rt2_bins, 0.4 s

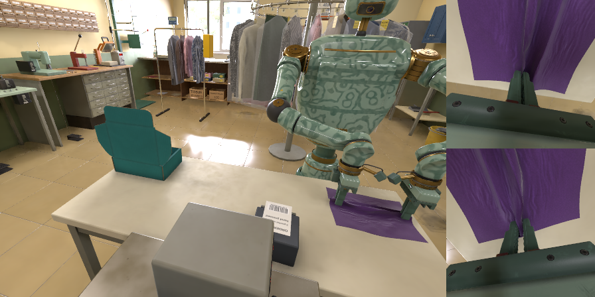R 461 -29 841, 2 -1 -100, 100 -6 2, 10. L 475 167 841, 2 -1 -100, -100 6 -2, 2. Base. Camera 1127 -280 1328, -86 -22 -45, -26 96 2

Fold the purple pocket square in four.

0 138 129 179 126 97 128 243 137 125 180 127 96 128 255 128 128 128
